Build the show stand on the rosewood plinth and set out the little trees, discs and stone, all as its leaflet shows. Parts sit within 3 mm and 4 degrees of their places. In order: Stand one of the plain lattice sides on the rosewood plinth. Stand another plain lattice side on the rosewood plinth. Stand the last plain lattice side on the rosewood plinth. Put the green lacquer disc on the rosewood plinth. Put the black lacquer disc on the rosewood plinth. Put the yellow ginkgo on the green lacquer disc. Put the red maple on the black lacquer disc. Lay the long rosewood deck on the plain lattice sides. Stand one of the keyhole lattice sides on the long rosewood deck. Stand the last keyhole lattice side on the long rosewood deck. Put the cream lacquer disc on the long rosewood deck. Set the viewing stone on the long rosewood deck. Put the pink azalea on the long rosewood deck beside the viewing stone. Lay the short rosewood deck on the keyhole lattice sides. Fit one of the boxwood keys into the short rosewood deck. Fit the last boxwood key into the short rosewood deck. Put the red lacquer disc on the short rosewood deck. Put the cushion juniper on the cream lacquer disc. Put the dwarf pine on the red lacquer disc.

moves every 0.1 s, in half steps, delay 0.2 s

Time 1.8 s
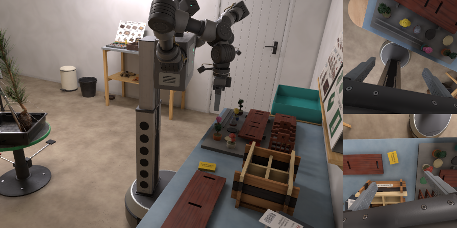C524 R550615524500600500522500598110e489527523 L575617645500600500478500402110e602530699

hold
R500496500 L500496500
R500484500e500484500 L500484500e500484500
R500468500e500468500 L500468500e500468500
R500452500e500454500 L498454500e500454500
R499442502e499448504 L499444502e497448503
R500442502e497448505 L500444502e497448503
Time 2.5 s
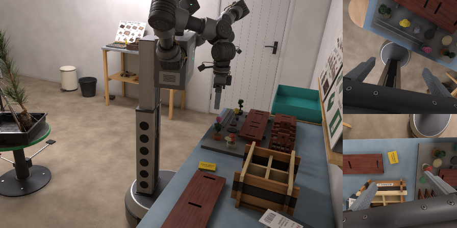C524 R550611524500600500522500598110e489522523 L575613645500600500478500402110e602525699

R500450502e499452502 L500448500e499452502
R500456500e500456500 L500456500e500456500
R500458500e500456498 L500458500e500456500
R500458500e500456498 L500458500e502456500
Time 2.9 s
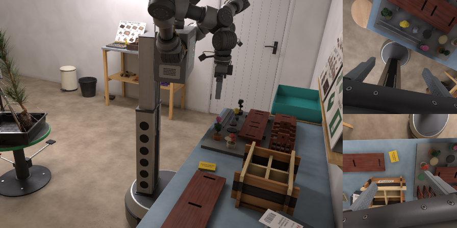C524 R550600525500600500522500598110e489512524 L575603645500600500478500402110e601515699

R500456500e500456498 L500454500e500454500
R498454500e500456500 L500454500e500456500
R498458500e500456498 L500458502e502458500
R500470502e503462495 L499470502e505466495
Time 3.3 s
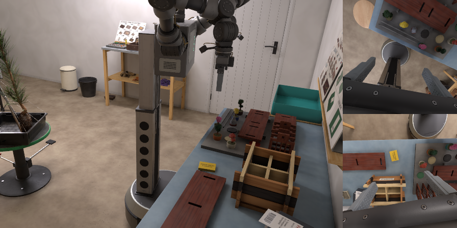C524 R550592524500600500522500598110e489503524 L575594645500600500478500402110e601506699

Re505478495 Le505480495
R502496500
hold
hold
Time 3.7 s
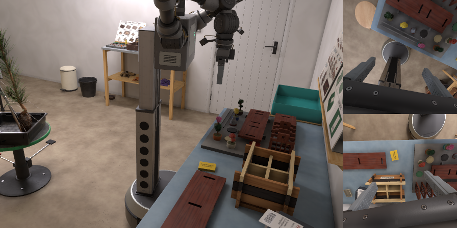C524 R550587525500600500522500598110e490498523 L575589645500600500478500402110e602502699

L500498500
hold
B500500502
B500500507
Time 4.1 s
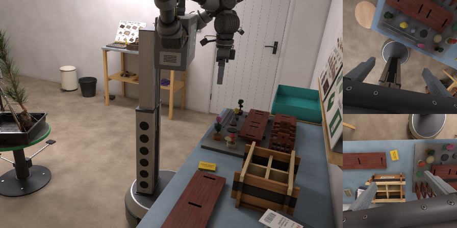C524 R550587524500600500522500598110e489498523 L575589645500600500478500402110e602502699

R500500500 B500500516
B500500525
B501500533
R503498503 B501500541
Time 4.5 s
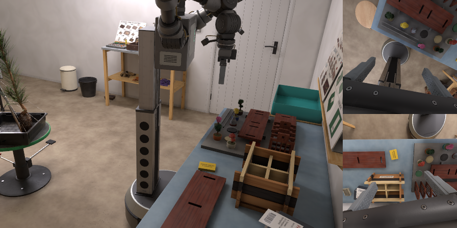C524 R553587526500600500519500598110e495498523 L575589647500600500481500402110e601502703

L501500504 B501500549
B501500556
R500498502 B501500562
L500498502 B501500569
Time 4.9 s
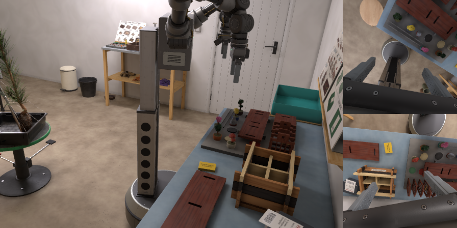C524 R573587535500600500505500600110e514498524 L578589658500600500495500400110e595502716

R501498504 B501500574
B501500579
R501500504 B501500582
L499500502 B501500583
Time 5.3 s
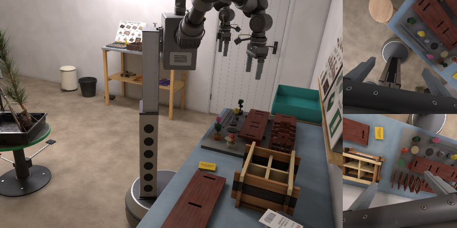C524 R596587551500600500487500599110e543498530 L578589672500600500513500401110e582502735

B502500586
B502500588
B502500589
B501500588
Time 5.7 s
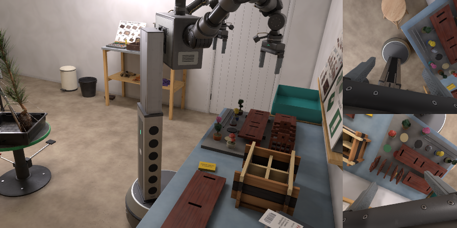C524 R620587578500600500464500593110e575498545 L574589691500600500536500407110e563502753

B501500586
R498498500 B501500584
B502500580
B502500576
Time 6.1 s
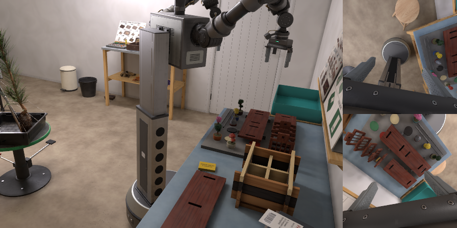C524 R640587615500600500439500579110e602498568 L564589711500600500561500421110e540502767

B501500571
R500500498 B501500566
B501500561
B501500554
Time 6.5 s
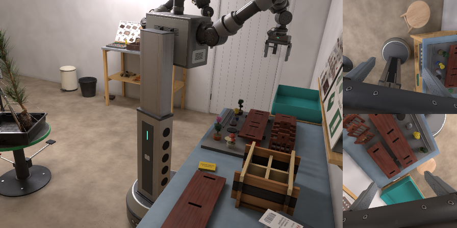C524 R647587642500600500426500567110e620498591 L554589723500600500574500433110e518502773

B500500546
R500500498 B501500537
L501500498 B501500529
B501500521
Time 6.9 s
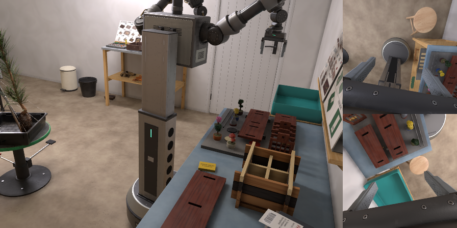C524 R649587666500600500416500554110e629498609 L544589731500600500584500446110e503502775

R501500498 B500500513
B498500506
R499498496 B491500501
L499498496 B480500499
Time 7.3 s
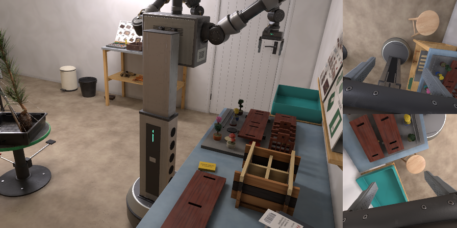C524 R649587672500600500414500550110e632498614 L542589733500600500586500450110e498502774

R496498493 B467500499
B455500500
B446500500
B439500500
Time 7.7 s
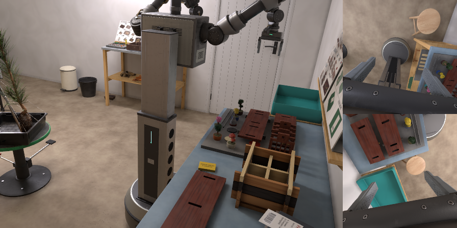C524 R643587662500600500414500550110e625498603 L536589723500600500586500450110e492502764

B434500500
B432500500
B433500500
B436500500
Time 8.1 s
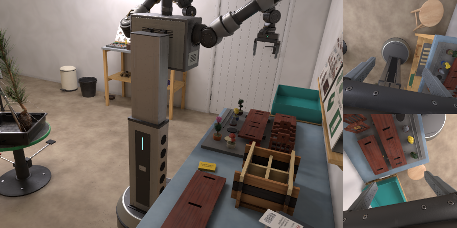C524 R631587641500600500414500550110e612498581 L524589702500600500586500450110e479502741

B443500501
B451500501
B462500500
B475500500
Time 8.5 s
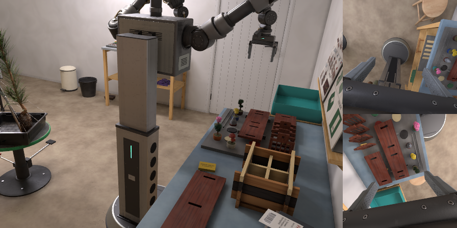C524 R617586617500600500413500550110e600498560 L510589677500600500587500450110e467502720

B487500500
B497500497
B501500488
B501500477
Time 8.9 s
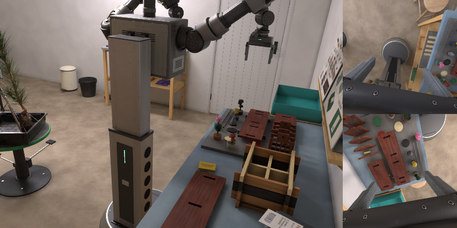C524 R613586611500600500414500550110e597498554 L506589672500600500586500450110e464502714

B500500466
R498498490 L500498492 B500500457
B500500447
R501500496 B500500439
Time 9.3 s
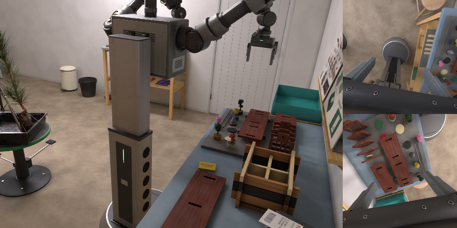C524 R614587602500600500417500556110e592498543 L512589670500600500583500444110e473502714

B500500431
B500500426
R498500499 B500500422
B500500418
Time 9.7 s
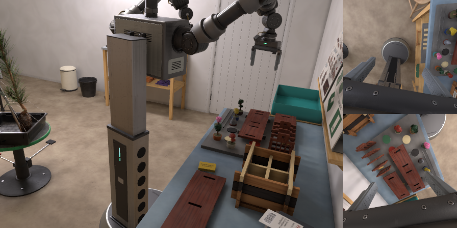C524 R611587575500600500429500570110e578498520 L523589660500600500571500430110e494502711

B500500416
B500500413
L500500500 B500500415
B500500418
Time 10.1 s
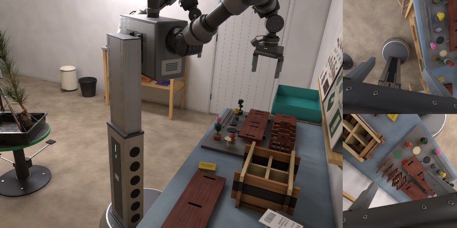C524 R600587541500600500447500585110e554499495 L534589645500600500553500415110e518502701

B500500421
B500500427
B500500431
B500500440
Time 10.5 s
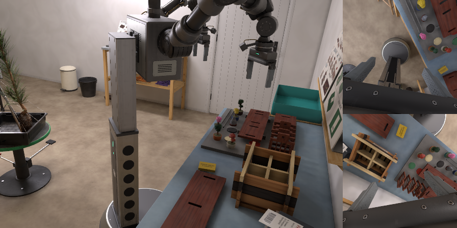C524 R582587512500600500468500595110e527499478 L542589628500600500532500405110e539502686

B500500447
B500500458
R501498504 L499500504 B500500467
R503498503 B500500478
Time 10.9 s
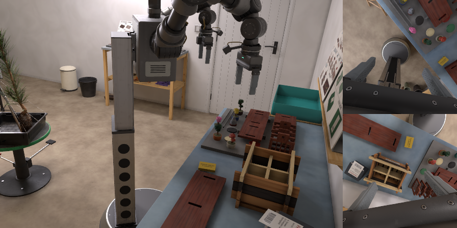C524 R563587492500600500486500599110e507499470 L544589614500600500514500401110e551502674

B500500489
R503500503 L501500504
hold
hold
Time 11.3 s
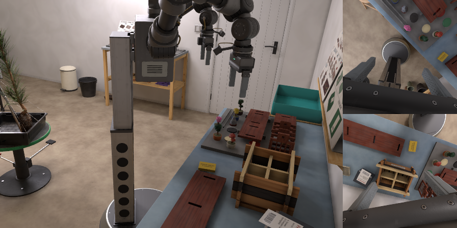C524 R558587489500600500490500600110e501498469 L545589611500600500510500400110e554502671

hold
hold
hold
hold
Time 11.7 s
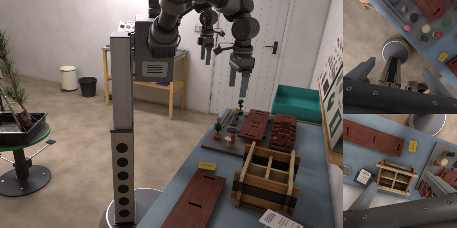C524 R559587489500600500490500599110e502498469 L545589611500600500510500401110e553502671

hold
R500498498501498498500
R497498497503498497500
R496500493505496497500
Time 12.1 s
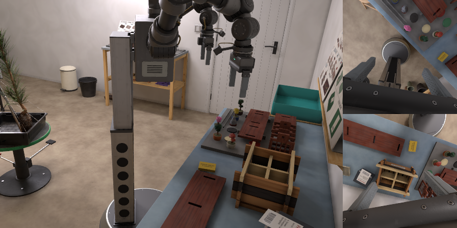C524 R559587489501600501489499599110e501499469 L545589611500600500510500401110e553502671

R494500493507494496500
R496500493507494494500
R496500493508492492500
R496502491510490491500e466522482
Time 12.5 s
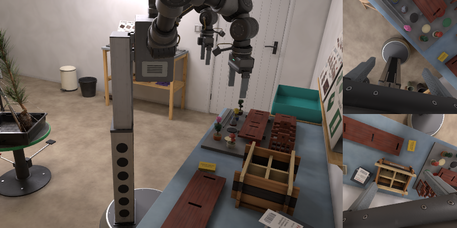C524 R558587488503600505486496599110e497502466 L545589611500600500510500401110e553502671

R494502493512488491500
R494504493512486489500
R497506497513484486500
R500508498515484486500
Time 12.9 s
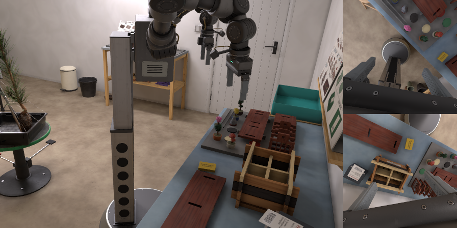C524 R557587486509599513478490597110e490507462 L545589611500600500510500401110e554502671

R502508501514482484500e466550474
R503510505514478484500e470556473
R506510509516474481500e473562474
R509512512515472480500e477564475
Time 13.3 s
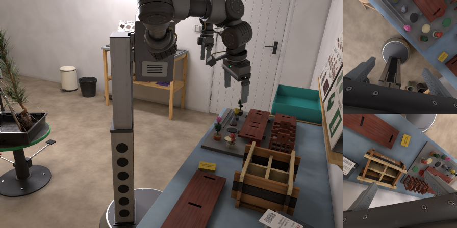C524 R557589486518595526462482591110e483517457 L545589611500600500510500401110e554502671

R515510517515470478500e483568475
R519510524514468476500e492570475
R524510529514466474500e498572478
R527508534513464472500e508570482
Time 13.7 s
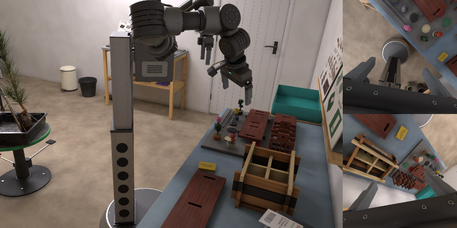C524 R560591489525589538444481581110e480530452 L545589611500600500510500401110e553502671

R531504540511462470500e516570483
R534498543509460469500e523568484
R537494548508458465500e531560490
R538490550505456464500e537556492
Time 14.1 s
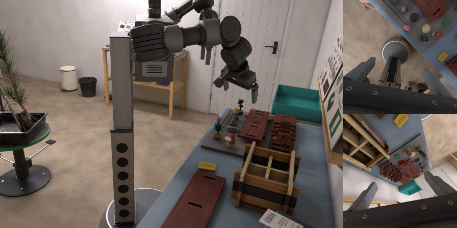C524 R566592497530579554420491559110e483543448 L545589611500600500510500401110e553502671

R539486554503456464500e546548494
R539480554501456465500e551536497
R539476556501456463500e553528497
R537472557498456461500e554520501
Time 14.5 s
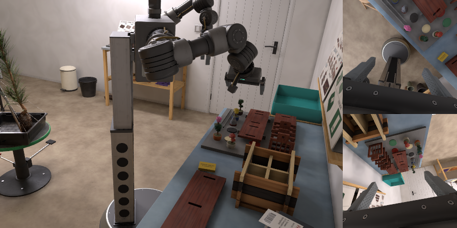C524 R573589506531571564407508536110e491553447 L545589611500600500510500401110e553502671

R535464557495456458500e555510505
R530464552492458461500e553502505
R529460548490458459500
R525462541488458460500
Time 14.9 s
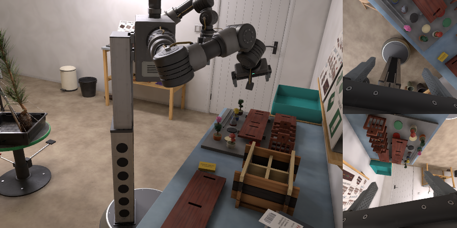C524 R581582518528564571407538503110e502555448 L545589611500600500510500401110e553502671

R520464528481454457500e549484512
R509474510471450458500e544466511 Le500498500
R500490502462446464500e547452515
R493512504452444473500e559442522
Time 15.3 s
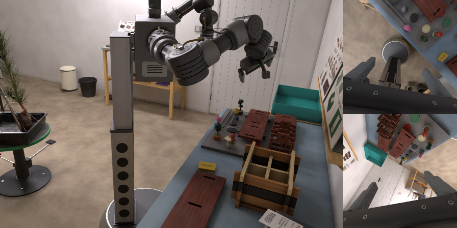C524 R584577523525566571422557475110e512552450 L545589611500600500510500401110e554502671

R489526515449448486500e571424534
R487540522452464500500e565426537
R487540516456474505500e556426539
R486534502458480505500e545430540
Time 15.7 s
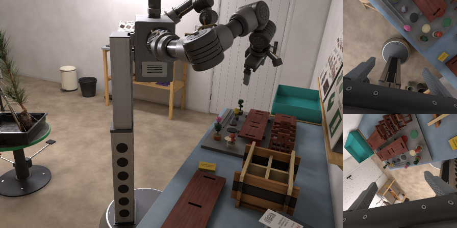C524 R582582525511586551444547432110e524540455 L545589611500600500510500401110e553502671

R485528489460482504500e537430540
R487520481462484504500e528432538
R488514476466488503500e522440536
R489508474468490502500e515444533
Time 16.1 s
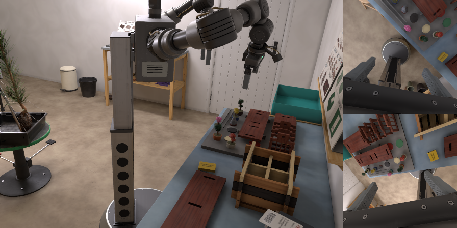C524 R580587524504595530452528417110e531526462 L545589611500600500510500401110e553502671

R489506474472492503500e510448531
R491502473476494502500e507454529
R492500475480496501500e504464524
R494498477482496501500e503470520
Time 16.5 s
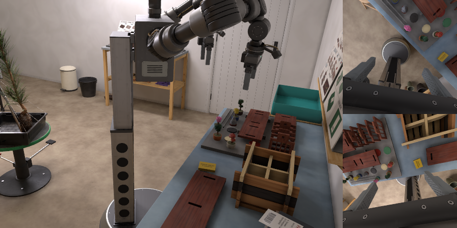C524 R578589519501599511456510411110e533516468 L545589611500600500510500401110e553502671

R495498481486496502500e502476516
R497498488490498501500
R497498495
R498498499498500500500
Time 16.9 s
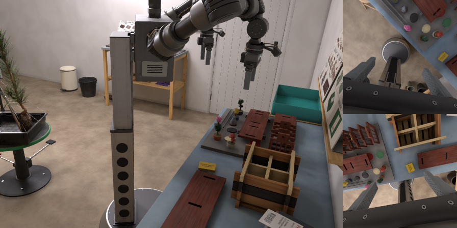C524 R577588515500600501459501409110e533512471 L545589611500600500510500401110e553502671

hold
hold
hold
R500486502 L500500515500498500500
R507478504500500500460 L500498531500494500500
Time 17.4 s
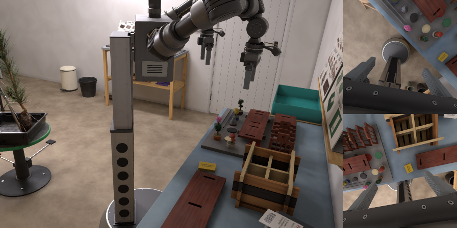C524 R577588514500600500459500409110e533511472 L545589611500600500510500401110e553502671

R528492513500500500460 L501496560500490500500
R554520525500500500460 L500496582500488500500
R575550534500500500460 L503496598500486500500
R586568536500500500460e575516549 L506498604500484500500
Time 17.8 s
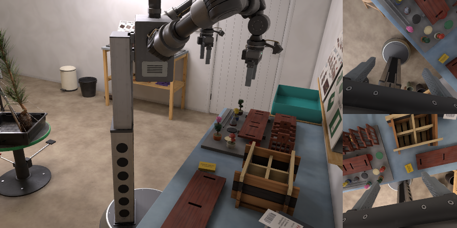C524 R581587516500600500459500409076e537510475 L544589621500600500516500401110e553502681

R586580536500500500466e577524552 L506496604500482500500
R583582534e576532555 L501496601500482502500
R581582533e576544553 L499494599502484501500e449496600
R581582533e575560549 L499496599502484500500e438488596
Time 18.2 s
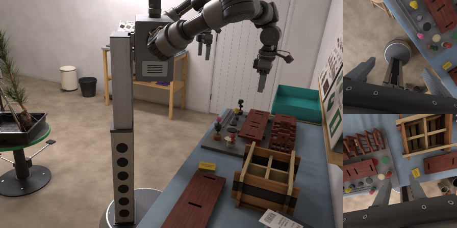C524 R596600523499600500459500409028e553514486 L546588639501600499525499403110e548503702

R579584533e571566550 L501494599502484500500e438496594
R579588533e567574551 L501496601500482500500e431502594
R579588533e561576554 L502496603500484502500e425502587
R579590533 L502496603500484500500e417498579
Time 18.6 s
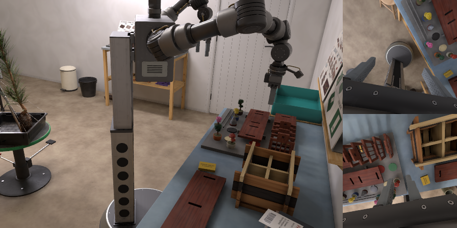C524 R611616529499600500459500409028e567526496 L545587658500600500536500407110e536503721

R576588530e552578567 L501494601502484500500e417500571
R571584529e545580569 L501494599502484500500e416500561
R560574524 L501494599502484500500e422512559
R546564519 L501496599500484500500e430522555
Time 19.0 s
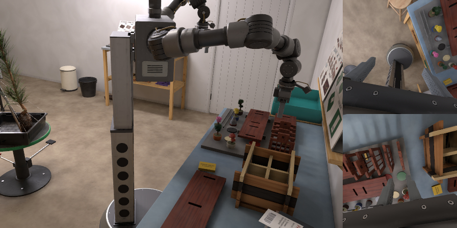C524 R628635536499600500459500409028e578542510 L546586681500600500547500412110e519503736

R528544511 L501496591500484500500e437518543
R514530505 L502496580502486500500e448512532
R502516500 L500496556502490500500e468510519
L500496533502494500500
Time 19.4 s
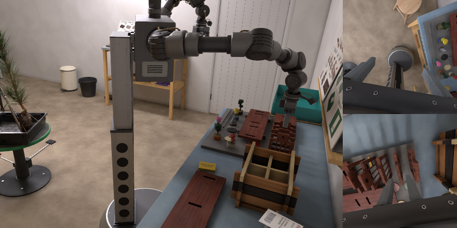C524 R635645539499600500459500409028e581550519 L546586699500600499556499417110e506507746

L502498514
hold
L502500501
hold
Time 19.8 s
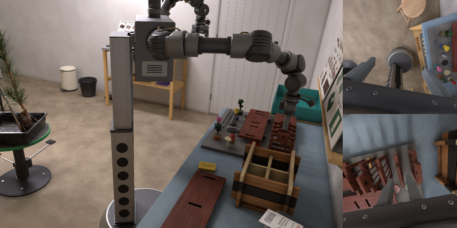C524 R634646539500600500459500409028e581551518 L546585703500600499558499419110e503509748

R500498500
R500504500
R500514500
R500530500
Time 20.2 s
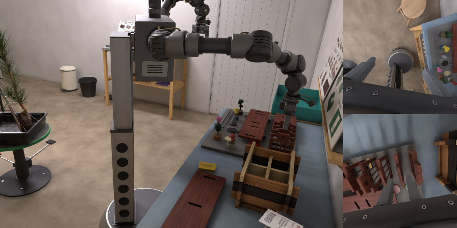C524 R635646539500600500459500409028e581551518 L546585703500600500558500419110e504508748

R500540502500502498500 L500500500
R500546502
R499544502
R500536500
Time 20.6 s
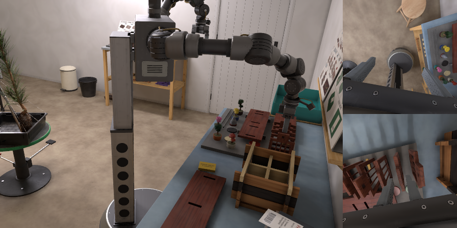C524 R635652539500600500458500409028e582556519 L546585703500600500558500419110e504508748

R500528500
R500518500
hold
hold
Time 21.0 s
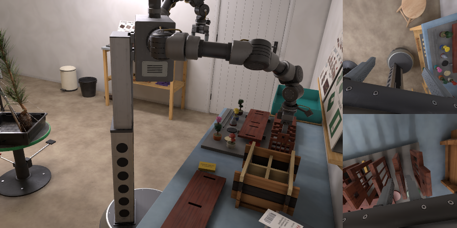C524 R635659539500600500458500409028e582560521 L546585703500600500558500419110e504508748

hold
R500498500500500500472
hold
hold
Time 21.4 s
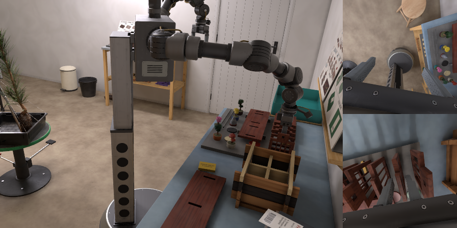C524 R635659539501600500458500409018e582560521 L546585703500600500558500419110e504508748

hold
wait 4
R500492500
R500482500
R500468498
